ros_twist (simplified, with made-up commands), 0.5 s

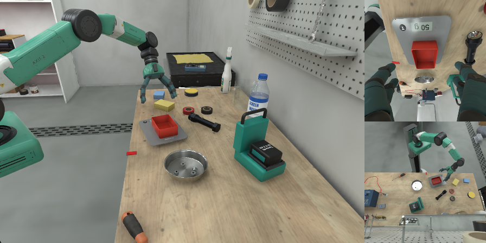R 643 -77 150, -22 -51 -83, 91 -41 0, 122, tips 18 -69 147, 18 69 147, -18 69 147, -18 -69 147. Camera 55 -778 539, 63 60 -49, 69 -72 1

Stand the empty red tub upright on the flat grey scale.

finished: true
